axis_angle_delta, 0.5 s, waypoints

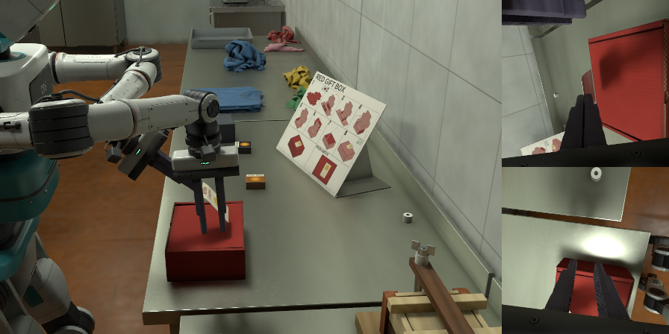R 504 -236 163, 7 -1 -100, -99 8 -7, 28. L 473 -93 191, 78 -6 -62, -62 5 -79, 0. Base. Camera 463 -1291 750, 10 91 -40, 99 -12 -1

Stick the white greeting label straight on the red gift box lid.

right position: 0.0 0.0 -0.1
left position: -0.1 -0.6 -0.8; rotation: -0.54 0.03 -0.84 0.4; gripper: 0.0
base: 0.0 0.0 0.0
